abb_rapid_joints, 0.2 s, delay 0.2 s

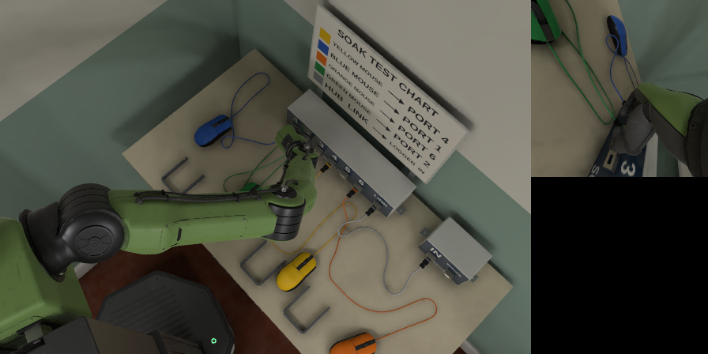R joints -38 59 61 11 21, 234 -667 42, 10 -56 -82, 95 30 -9, 13, tips 17 27 106, 17 67 108, 6 43 74, -10 41 66. Torso joints 842. Base. Camera -253 -320 1376, 31 -15 -94, -46 -89 -1
MoveAbsJ [-38.0,59.1,61.1,11.0,21.0], vmax, fine, tool0;
g_MoveTo 13.0;
Set_thumb [17.1,27.0,106.4];
Set_index [17.3,66.7,107.5];
Set_middle [6.1,43.3,74.0];
Set_ring [-10.1,40.5,66.0];
Set_torso [842.4];
Set_base [0.0,0.0,0.0];

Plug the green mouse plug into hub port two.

MoveAbsJ [-42.7,63.2,64.7,10.7,27.1], vmax, fine, tool0;
g_MoveTo 20.0;
Set_thumb [16.1,20.1,106.9];
Set_index [16.8,74.2,107.5];
Set_middle [6.0,43.4,74.2];
Set_ring [-10.1,40.6,66.1];
